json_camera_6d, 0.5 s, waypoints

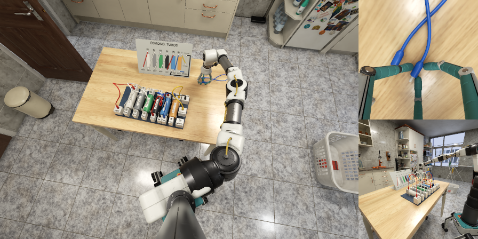R 192 -298 1302, 0 35 94, -1 94 -35, 23, tips 0 -17 200, 16 9 199, -16 9 199. Base. Camera 1122, 0 -36 -93
{"arm": {"position": [0.192, -0.298, 1.302], "rotation": [1.000, 0.005, -0.005, -0.006, 0.936, -0.353], "gripper": 0.023, "thumb": [0.000, -0.017, 0.200], "index": [0.016, 0.009, 0.199], "middle": [-0.016, 0.009, 0.199]}, "base": [0.000, 0.000, 0.000]}

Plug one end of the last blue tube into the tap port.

{"arm": {"position": [0.192, -0.297, 1.303], "rotation": [1.000, 0.004, -0.006, -0.006, 0.935, -0.354], "gripper": 0.005, "thumb": [0.000, -0.006, 0.196], "index": [0.004, 0.002, 0.195], "middle": [-0.003, 0.002, 0.195]}, "base": [0.000, 0.000, 0.000]}
